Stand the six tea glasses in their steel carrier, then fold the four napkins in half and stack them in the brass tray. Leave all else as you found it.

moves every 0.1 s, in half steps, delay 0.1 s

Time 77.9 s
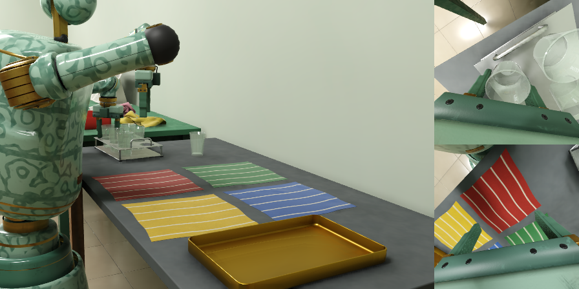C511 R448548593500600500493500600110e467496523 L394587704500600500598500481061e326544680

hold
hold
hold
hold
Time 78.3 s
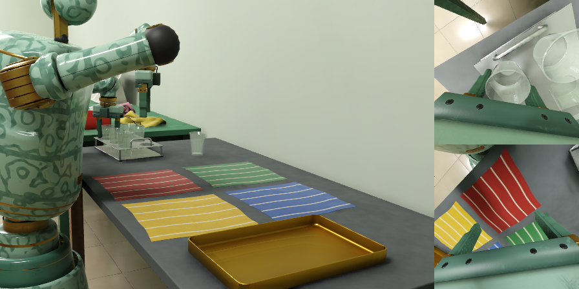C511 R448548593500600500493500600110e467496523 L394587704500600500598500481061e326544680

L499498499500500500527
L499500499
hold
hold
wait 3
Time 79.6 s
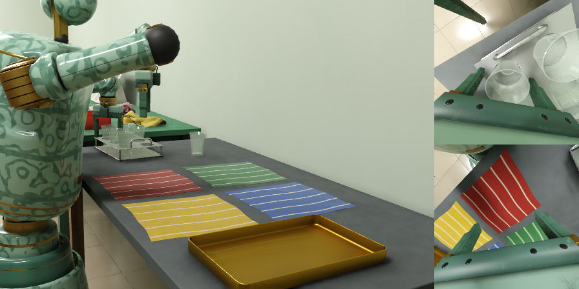C511 R448548593500600500493500600110e467496523 L394585704500600500598500481088e326542681

L504418499500498500500e499436521
L528426494e517434537
L556444488500500500500e543444553
L576470485e561462563
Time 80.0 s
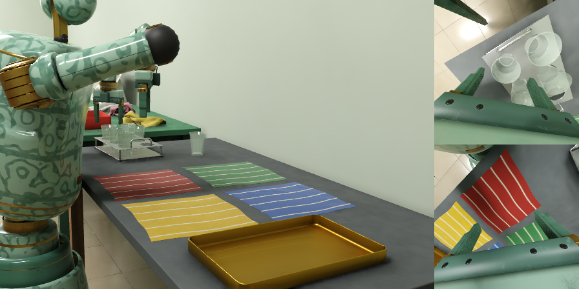C511 R448548593500600500493500600110e467496523 L396570704500600500598500482088e327530686

L586490484e574476565
L590498482e584482560
L592500481e587484555
L592500481e591488547
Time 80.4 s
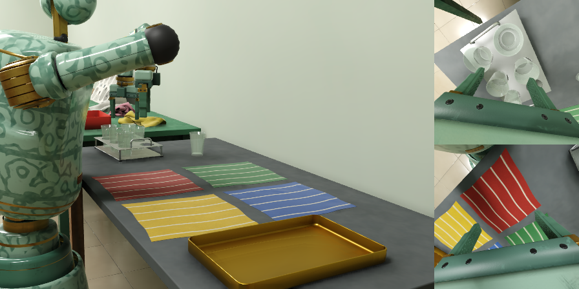C511 R448548593500600500493500600110e467496523 L414566700499600500598501481088e342523700

L589498481e595488540
L589498481501500499500e599492533
L592500481
L592500481
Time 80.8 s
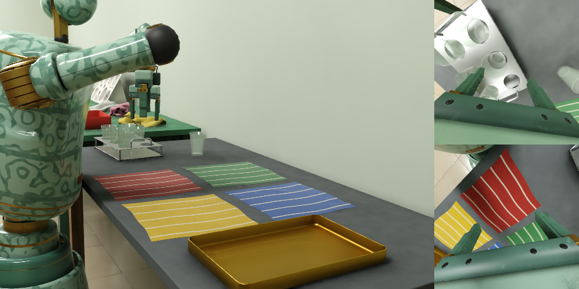C511 R448548593500600500493500600110e467496523 L433566696499600500598501481088e363521709

L590498482
L590498482
L590500482
L590498482
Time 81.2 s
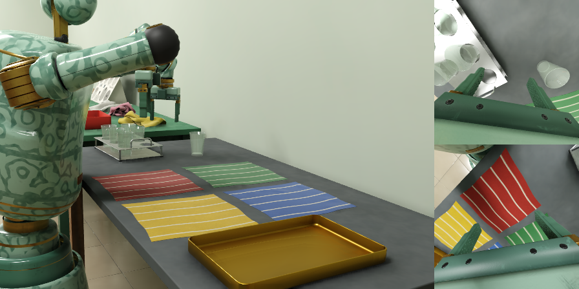C511 R448548593500600500493500600110e467496524 L453566692499600499598501481088e384520712

L590498482501500499500
L590498482e592494481
L586502484e585492477
L572512487
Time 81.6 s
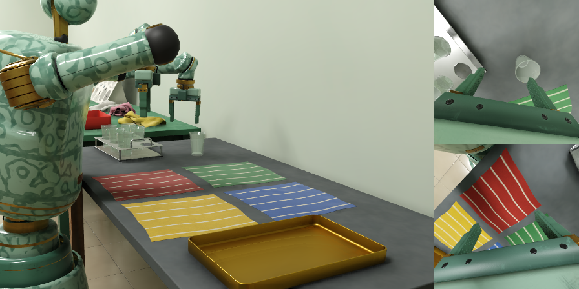C511 R448548593500600500493500600110e467496524 L473567688499600499598501481088e404519710

L551524491
L527530498
L507528501
L499516501
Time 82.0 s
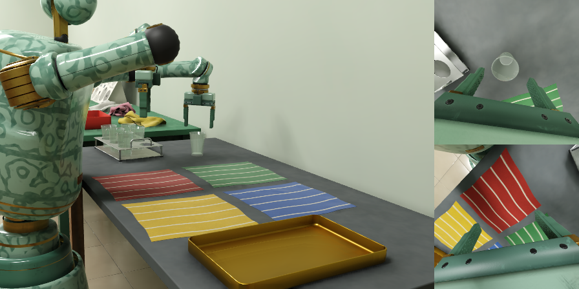C511 R448548593500600500493500600110e467496523 L485571686499600499598501481088e415520706

hold
hold
L497510500
L496524499
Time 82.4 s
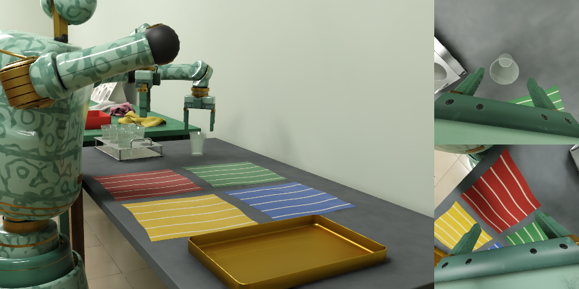C511 R448548593500600500493500600110e467496523 L485573686500600500598500481088e415521706

L494538497
L494548497
L494546497
L494538497
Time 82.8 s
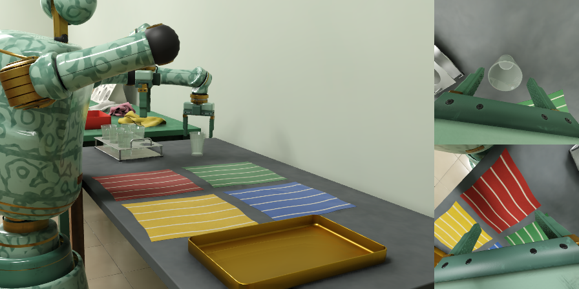C511 R448548593500600500493500600110e467496523 L484582685500600500598500481088e414524707

L496528499
L496520499
L497510500
hold
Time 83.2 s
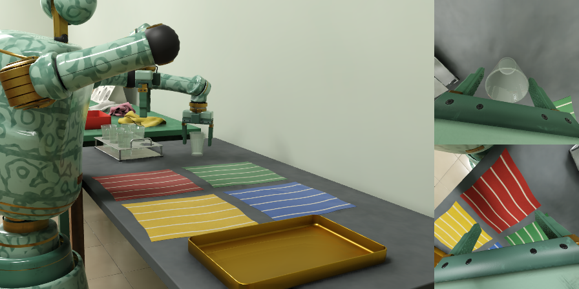C511 R448548593500600500493500600110e467496523 L483588685500600500598500481088e414526707

hold
hold
L499498499500500500497
hold
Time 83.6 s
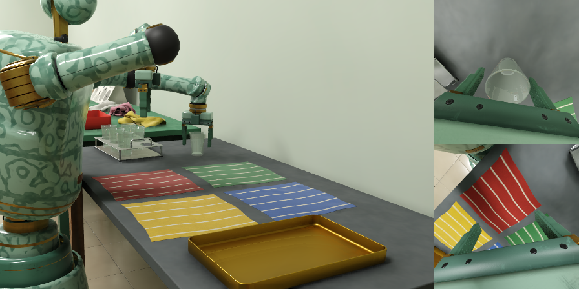C511 R448548593500600500493500600110e467496523 L483588685500600500598500481086e414526707

L500498500501500499497
L500498500
L499498499500500500497
hold
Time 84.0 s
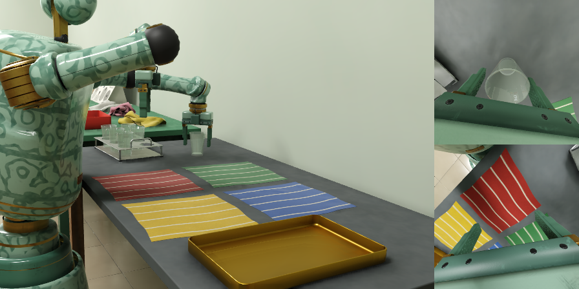C511 R448548593500600500493500600110e467496523 L483588685500600500598500481079e413526707

L500500500500500500497
hold
L499498499500500500497
L499498499
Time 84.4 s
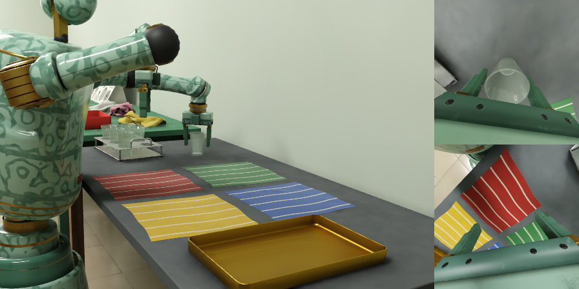C511 R448548593500600500493500600110e467496523 L483588685500600500598500481073e414526707

L500498500500500500497
hold
L499498499500500500497
hold
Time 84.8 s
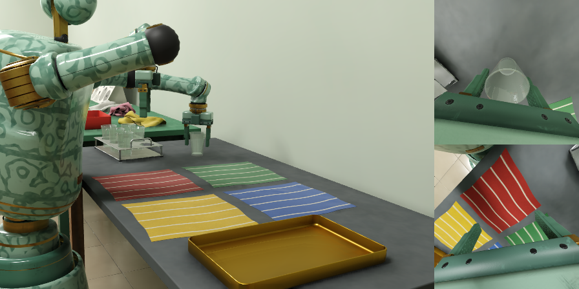C511 R448548593500600500493500600110e467496523 L483588685500600500598500481067e414526707

L497500500500500500497
L499500501
L500498500500500500497
hold
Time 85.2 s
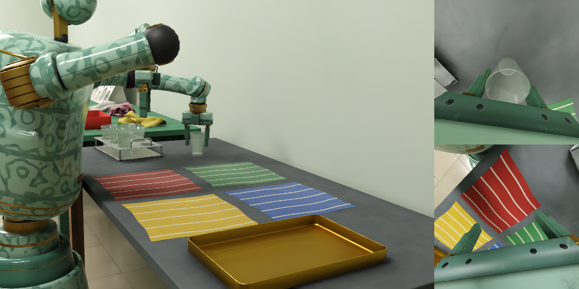C511 R448548593500600500493500600110e467496523 L483588685500600500598500481061e414526707

L499498499500500500497
hold
L500500500500500500497
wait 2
L500500500500500500497
hold
L499490499
L499472499
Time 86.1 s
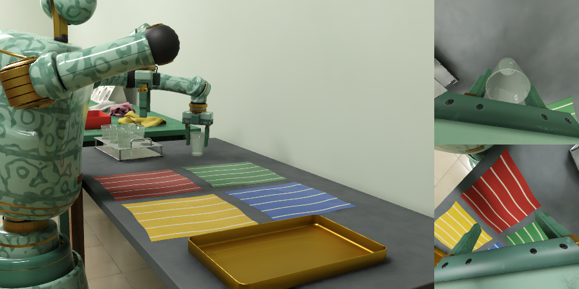C511 R448548593500600500493500600110e467496523 L483588685500600500598500481060e414526707

L500448500
L500428500
L500416500
L500412500
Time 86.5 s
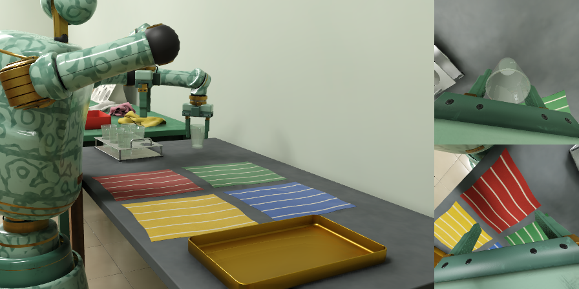C511 R448548593500600500493500600110e467496523 L483576685500600500598500481060e413522707

L491416497
L476424496
L453444493
L431472491
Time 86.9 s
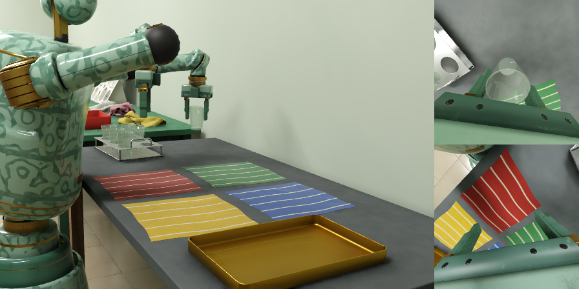C511 R448548593500600500493500600110e467496523 L481561685500600500598500481060e412518707

L416492491
L412498489
L411500488
L411500488499500501500
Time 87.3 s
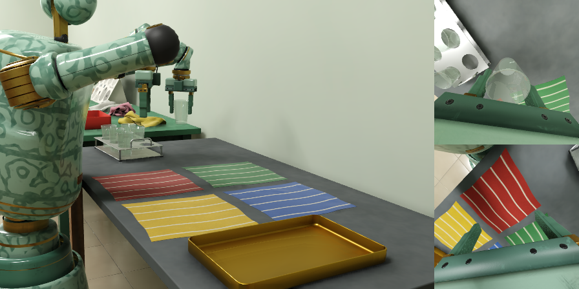C511 R448548593500600500493500600110e467496523 L465557683500600500598500481060e399517711

L411500488
L411500488
L418512489
L431532491499500501500e432516498
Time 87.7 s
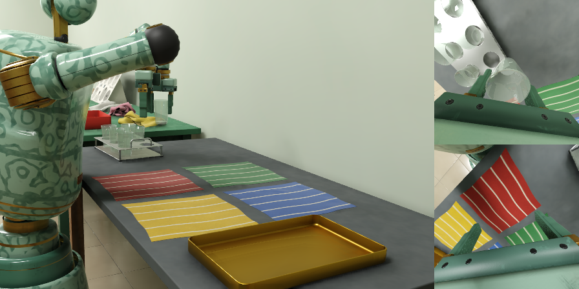C511 R448548593500600500493500600110e467496523 L446557680501600500598500481060e382519712

L453550493e450520496
L479556496
L493552499
L497538500
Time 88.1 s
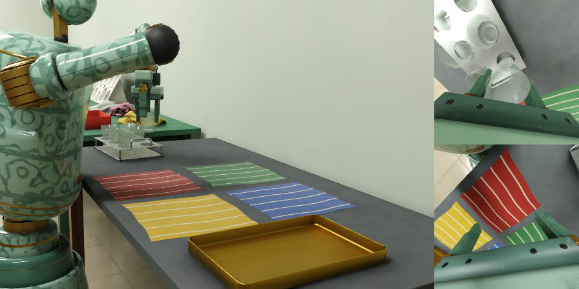C511 R448548593500600500493500600110e467496523 L436567679500600500598500481060e371522711

L499524499
hold
hold
hold
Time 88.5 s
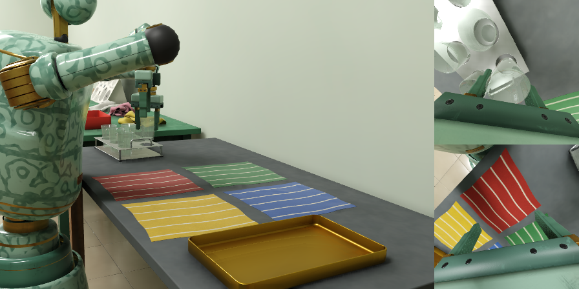C511 R448548593500600500493500600110e467496523 L436573679500600500598500481060e371522711

L497500500
L497504500
L494508500
L494510500
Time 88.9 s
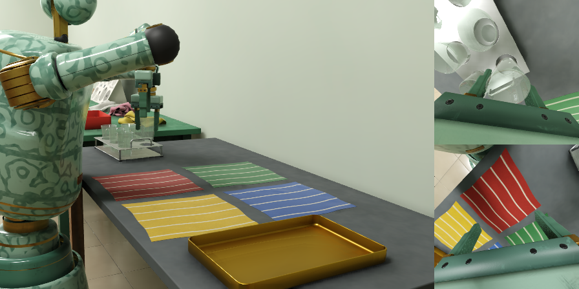C511 R448548593500600500493500600110e467496523 L436574679500600500598500481060e370523711

L497510500
L499510499
L499510499
L499510499
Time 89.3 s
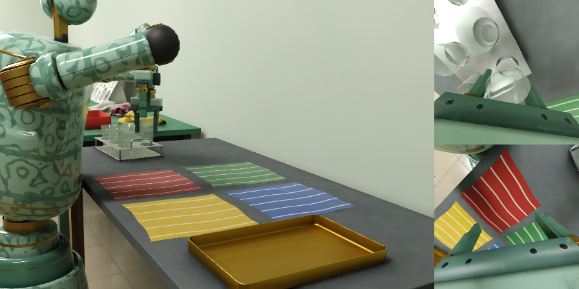C511 R448548593500600500493500600110e467496523 L435576679500600500598500481060e370523711

L500510500
L500510500
L500510500
L499510499
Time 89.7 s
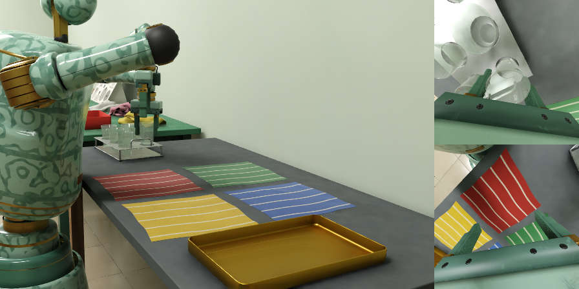C511 R448548593500600500493500600110e467496523 L435579679500600500598500481060e370523711

L499508499
L499510499
L497510500
L499510501
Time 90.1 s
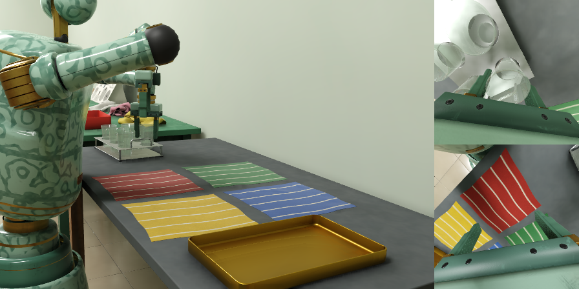C511 R448548593500600500493500600110e467496523 L435581679500600500598500481060e370523711

L500510500
L500510500
L499510499
L499510499
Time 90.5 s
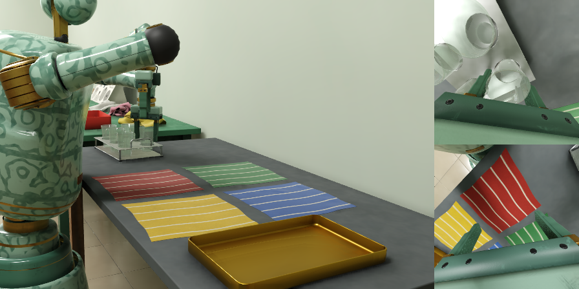C511 R448548593500600500493500600110e467496523 L435584679500600500598500481060e370523711

L499508499
L499508499
L500510500
L499510501
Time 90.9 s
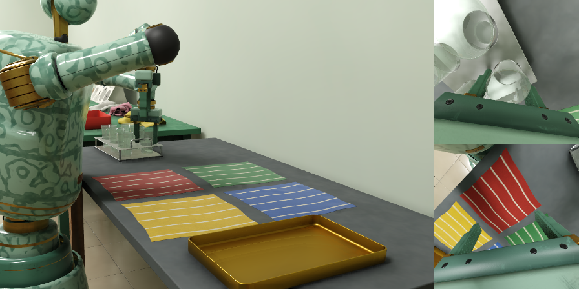C511 R448548593500600500493500600110e467496523 L435586679500600500598500481060e370523711

L497510500
L499498499
hold
L500498500
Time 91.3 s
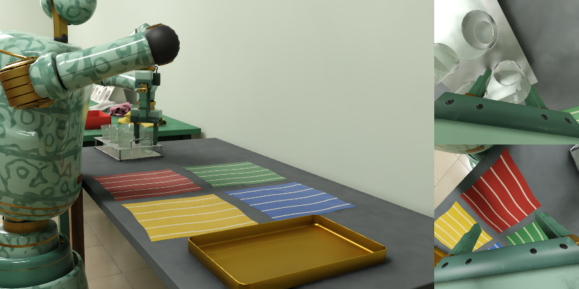C511 R448548593500600500493500600110e467496523 L435587679500600500598500481060e370523711

hold
hold
hold
L500498500500500500528
hold
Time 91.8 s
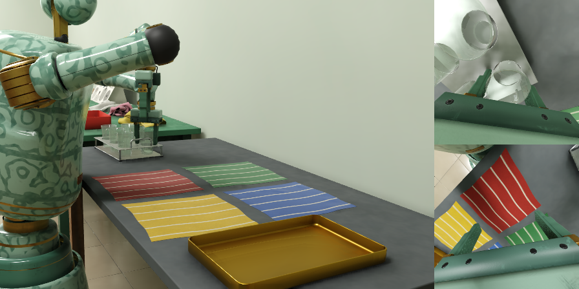C511 R448548593500600500493500600110e467496523 L435587679500600500598500481060e370523711

hold
hold
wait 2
R499502499500508500460 L497486500
R500504500500516500460 L497468500
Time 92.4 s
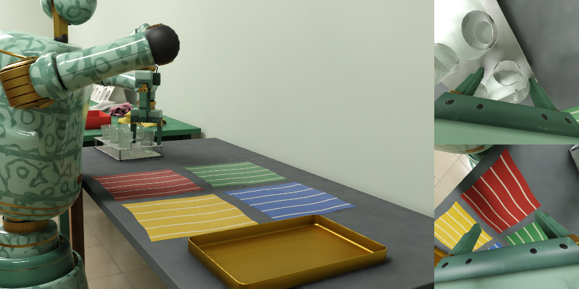C511 R448548593500600500493500600110e467496523 L435587679500600500598500481088e370523711

R500508500500526500460 L500450500
R497512500500534500480 L503438497
R496520504500536500500 L510432490
R494524509500536500500 L518436481500502500500
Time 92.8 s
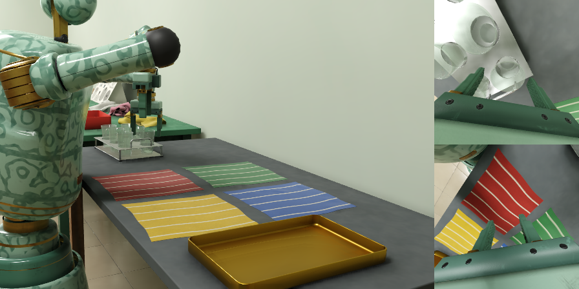C511 R448550593500600500511500599050e467498524 L435577679500600500598500481088e370522711

R494520509500536500500 L521458479500506500500
R496514507500536500500 L520480480500510500500
R496510507500536500500 L518494479500512500500
R494510506500538500500 L521498476500512500500
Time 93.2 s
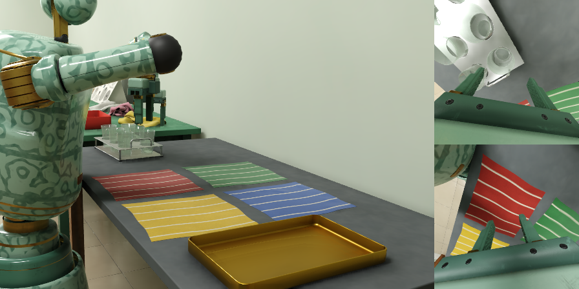C511 R447554595500600500537500593050e468502526 L439568675500600500597500477088e377520712

R496508504500538500500 L528500472500514500500
R497508506500536500500e503520508 L532500467500514500500
R496510507500536500500 L532498464500514500500
R494512509501536499500 L531498466500514500500
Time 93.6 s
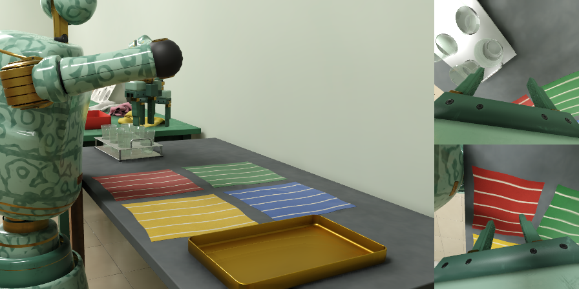C511 R446557597500600500564500577050e468506528 L446568668500600500594500466088e390519712

R494514509501536499500 L531498466500514500500
R494514509500536500500 L534500466500512500500
R494514509500536500500 L534500466499512499500e549490490
R494516511500536500500 L532498464499514499500
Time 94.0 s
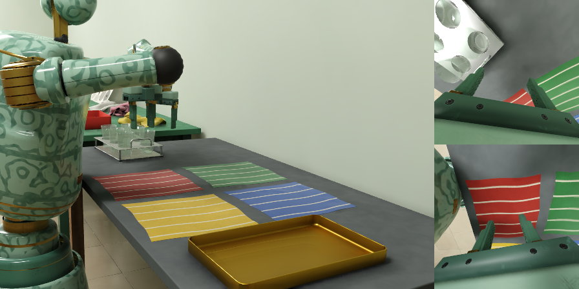C511 R445559598500600500580500559050e469509530 L452567662499600500591501458088e399519711

R492516511500536500500 L531498466501514499500
R493516510500538500500 L531500466501514499500
R494514509500538500500 L534500466500514500500
R494514509500536500500e500526511 L532498464499512499500
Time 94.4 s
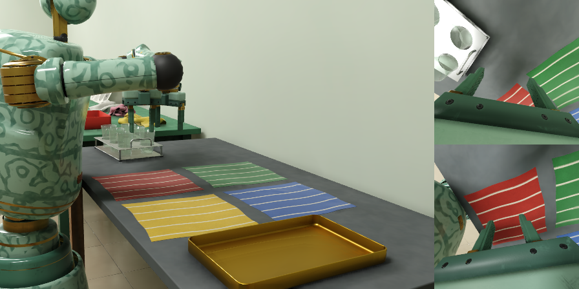C511 R444563601500600500594500535050e468512533 L459568654500600501586500449088e410517708

R493516510500536500500 L532498464499512499500
R494514511500536500500 L534498466500514500500
R494514509500536500500 L534500466500514500500
R494514509500536500500 L531500466500514500500
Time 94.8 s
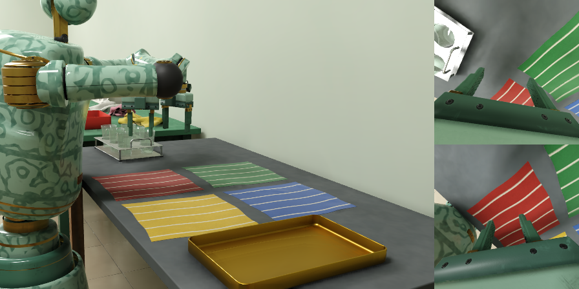C511 R443566603500600500600500508050e468517535 L467567647500600500581500441088e421517703

R496512507500536500500 L531498466499514499500e539492474
R496510507501536499500 L531498466500514497500
R494510506501536499500 L528498469501512499500
R496508504500536500500 L524500473500512500500
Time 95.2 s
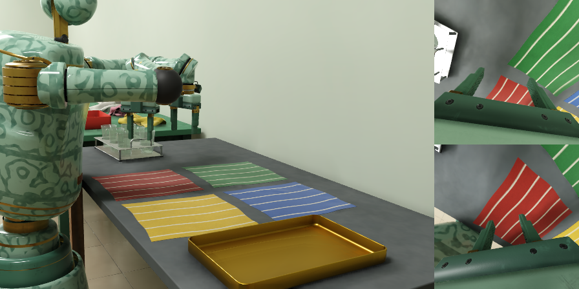C511 R442569604500600500598500481050e468521537 L474567640500600500574500433088e430516698

R496508504500538500500 L520500480499514499500
R496512507500538500500 L514502486499514499500
R494520509500536500500 L515510481500514500500
R494526509500536500500 L518520479500514500500
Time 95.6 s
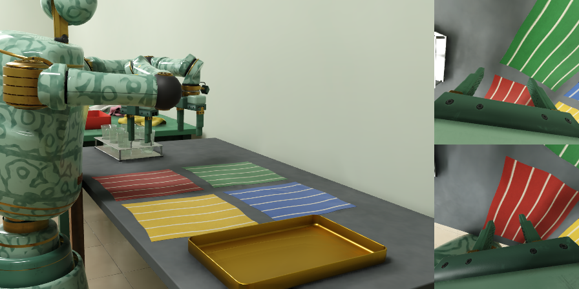C511 R441572606500600500589500454050e467525539 L478568635500600500567500426088e435517694

R496530507500536500500e493538507 L515532481500514500500
R496530504500536500500 L508542489500512500500
R497528503500536500500 L503542497500512500500
R499524501500536500500 L500538500499512499500
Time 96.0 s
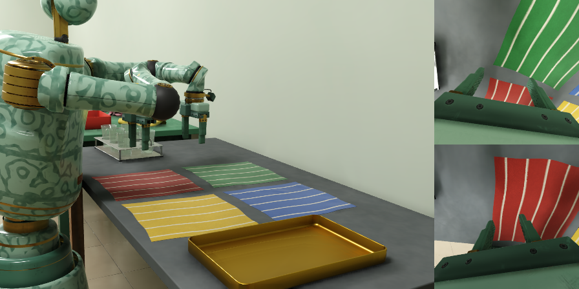C511 R441578607500600500574500432050e466532540 L482574631499600500559500419088e439521690

R499520499500532500500 L500532500500512497500
R499516499499526499500e499502499 L497526500501510499500
R499510499500520500500e500496500 L499518499500508500500
R500506500500514500500 L499512499
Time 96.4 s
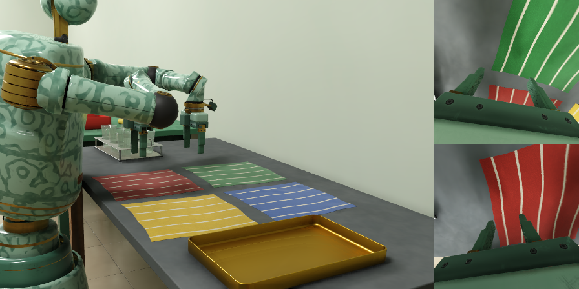C511 R440583607500600500555500417050e465536540 L482582631500600500552500415088e439526690

L500508500500502500500
R500500500500502500500
hold
hold
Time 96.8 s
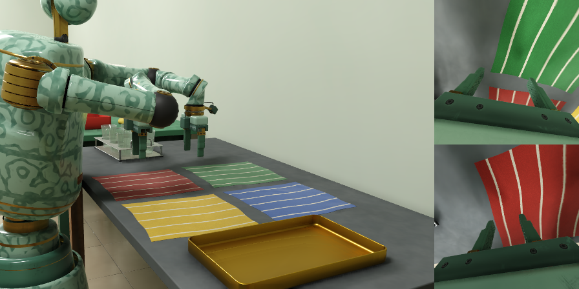C511 R441584607500600500550500413050e465536540 L482584631500600500550500413088e439527690

R499500499
B497493500
B493480500
B489467500
B486458500
